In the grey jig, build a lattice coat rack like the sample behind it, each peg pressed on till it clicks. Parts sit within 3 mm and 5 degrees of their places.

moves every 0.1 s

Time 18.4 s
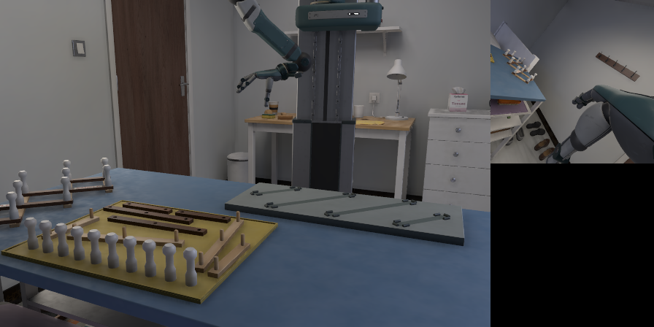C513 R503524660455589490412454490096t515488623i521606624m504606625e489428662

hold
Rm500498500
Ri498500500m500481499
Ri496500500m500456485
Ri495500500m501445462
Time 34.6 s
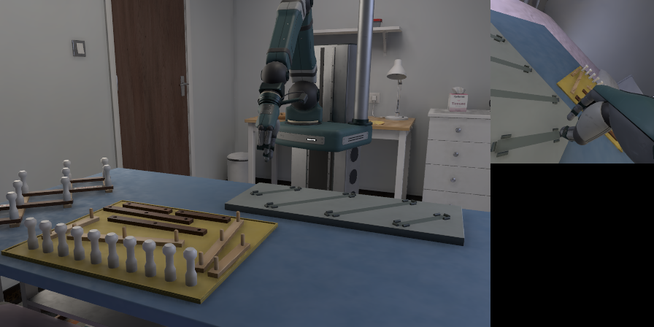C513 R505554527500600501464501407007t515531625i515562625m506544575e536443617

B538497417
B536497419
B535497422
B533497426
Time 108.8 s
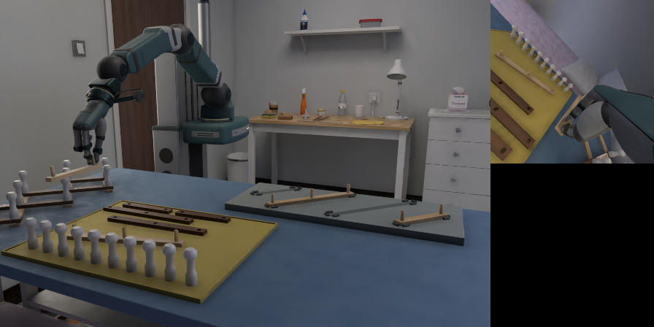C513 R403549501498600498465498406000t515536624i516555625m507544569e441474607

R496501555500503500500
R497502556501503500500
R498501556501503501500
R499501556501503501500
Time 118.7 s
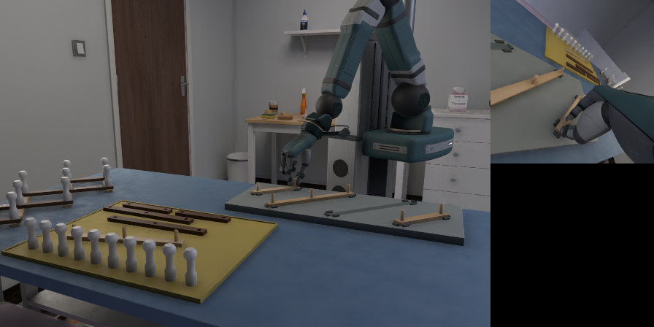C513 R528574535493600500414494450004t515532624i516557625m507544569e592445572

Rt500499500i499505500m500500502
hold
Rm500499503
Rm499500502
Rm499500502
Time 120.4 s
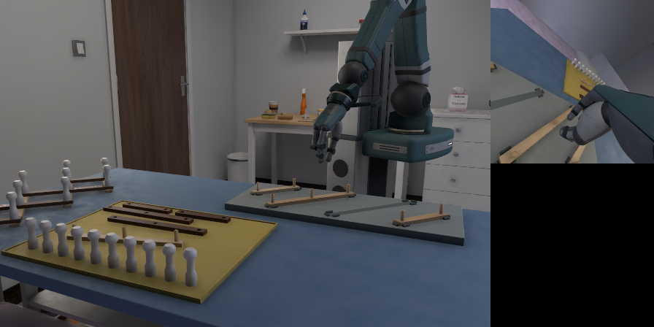C513 R548553513494600499430495429007t515531624i515562625m506544574e613438578

R544500463500487498500
R547500465500486498500
R549501467500486499500
R550501469500486499500
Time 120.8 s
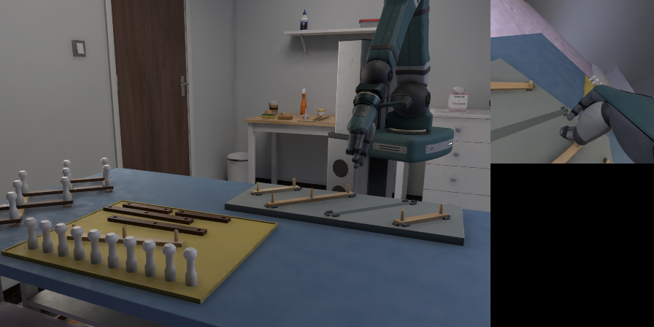C513 R566553500496600499445497417007t515531624i515562625m506544574e616438576

R551501472500486499500
R554500475500486498500
R555500478500487498500
R556501481500486498500
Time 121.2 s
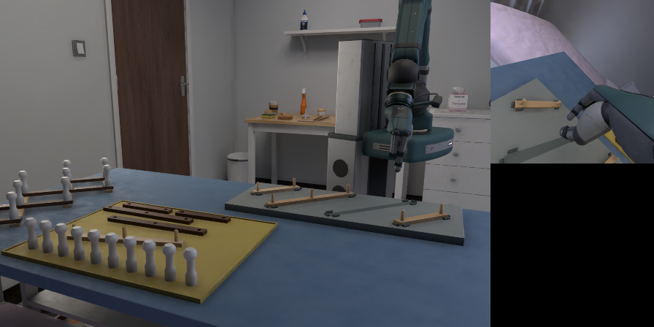C513 R587553490498600499462498407007t515531624i515562625m506544574e620438576

R557501484500486499500
R557501487500486499500
R557501490500486498500
R556501492501487498500
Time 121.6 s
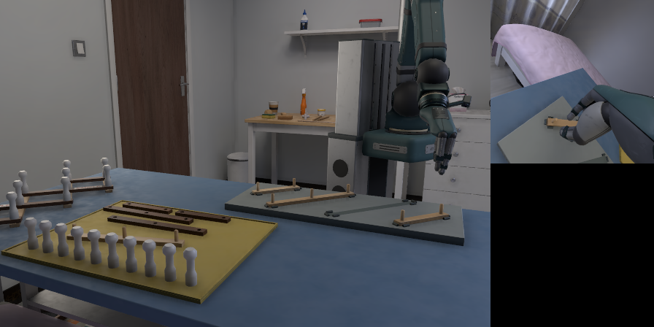C513 R609553486499600499481499402007t515531624i515562625m506544574e623438576

R550500495501488499500
R543500498500490499500
R534501500500492499500
R525501500500495499500
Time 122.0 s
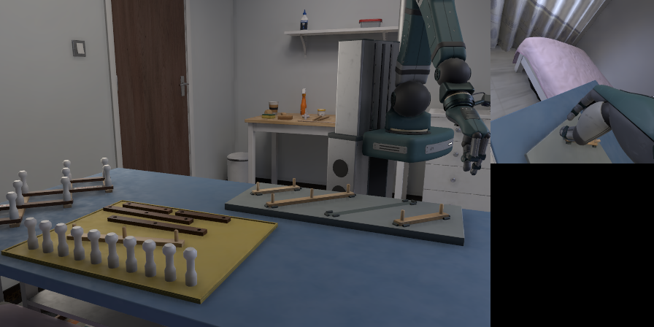C513 R624553485499600500495500400007t515531624i515562625m506544574e626437576

R514500500500497499500
R506500500
hold
hold
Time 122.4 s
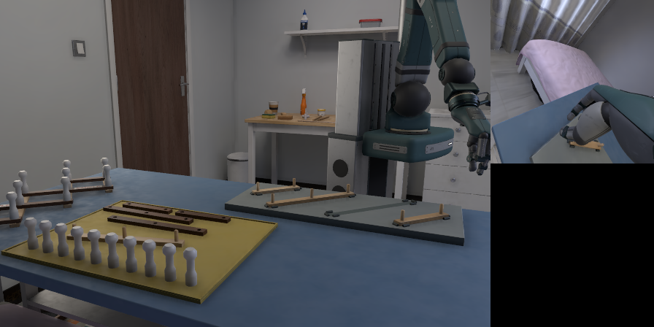C513 R627553485500600500496500400007t515531624i515562625m506544574e626437576

hold
hold
B498500499
B491500495
B481500489
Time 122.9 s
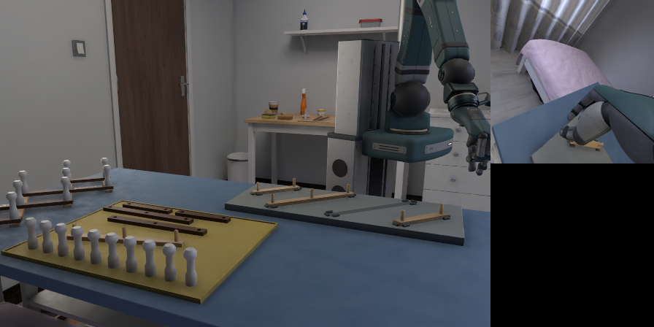C513 R626553486500600500496500400007t515531624i515562625m506544574e625437577

B471500483
B462501478
B454501473
R499499500 B446502469
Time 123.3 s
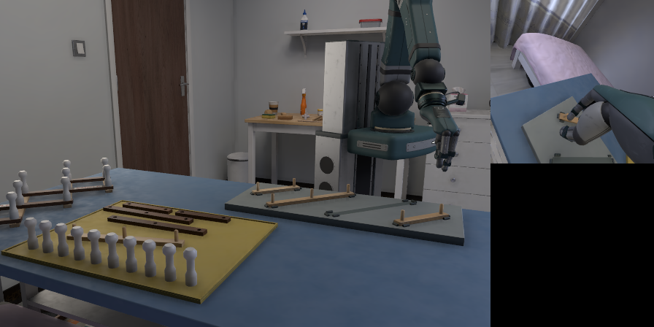C513 R609553497500600500490500400007t515531624i515562625m506544574e614437587

B440502466
B435502464
R500500501500500500500 B431502463
B429503460
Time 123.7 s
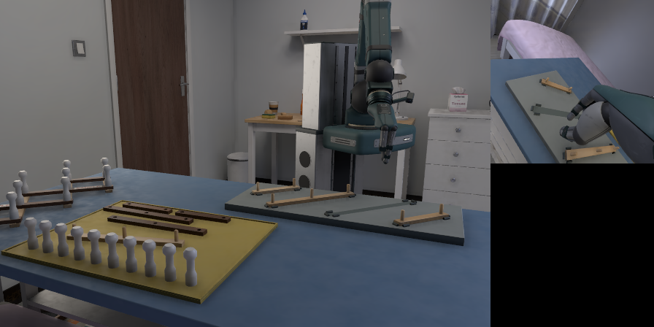C513 R580553519500600500480500402007t515531624i515562625m506544574e595437608

B429503460
B430503462
B432502464
B437502465
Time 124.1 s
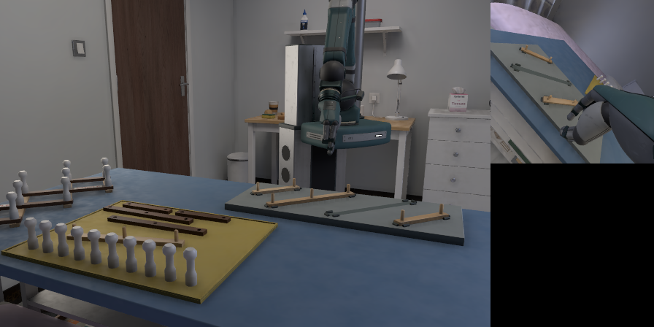C513 R552553547500600500468500405007t515531624i515562625m506544574e577437634

B442502467
B448502470
B455501476
B464501482
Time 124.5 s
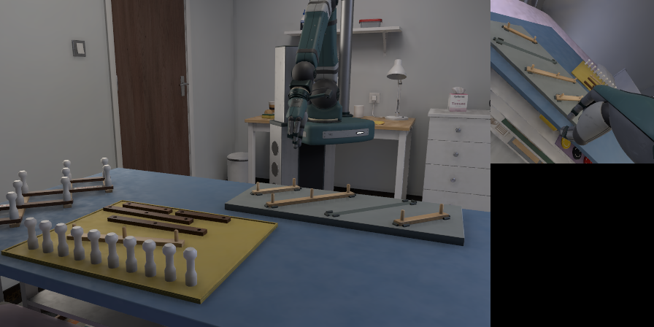C513 R533553570500600500460500408008t515531624i515562625m506544574e566437654

B473501486
R500500499 B483501491
B493501496
B502501494
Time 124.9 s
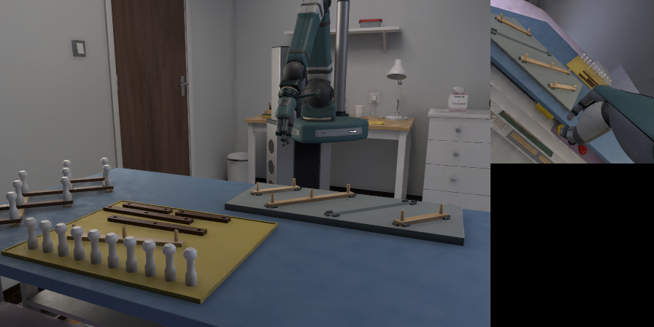C513 R527553578500600500457500409008t515531624i515562625m506544574e562437662

R500501499 B508500485
B512500473
B517500462
B521500453
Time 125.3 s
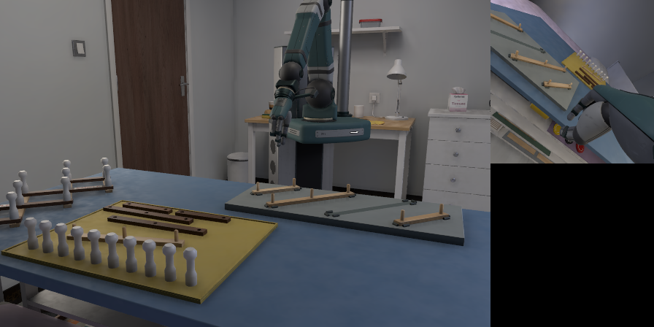C513 R521553576500600500452500412007t515531624i515562625m506544574e562437657

B526499443
R499500500 B529499434
B533498427
B535498422
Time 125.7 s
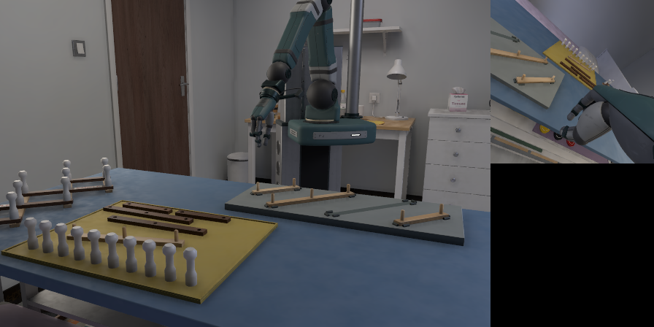C513 R505553574500600500437500422007t515531624i515562625m506544574e559437646

B537497418
R499500500 B539497415
B540497413
B539497415
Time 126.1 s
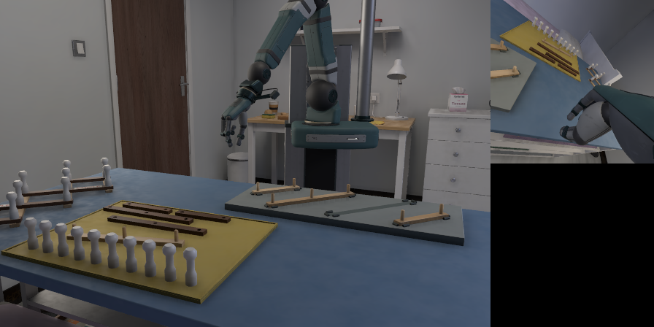C513 R484553575500600500421500439007t515531624i515562625m506544574e553437633

B538496415
B537497419
B535497426
B533497432
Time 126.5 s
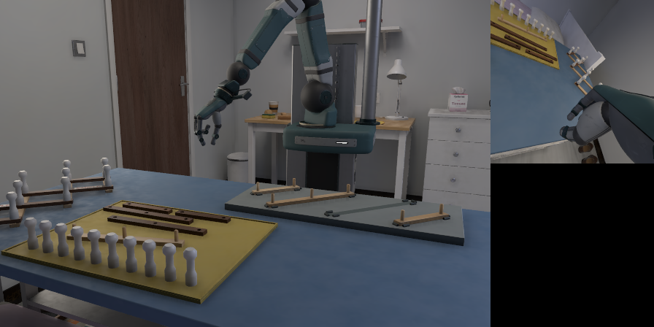C513 R463553581500600500409500459007t515531624i515562625m506544574e545437622

B530497437
R500500500 B525498448
B521498458
B516499467
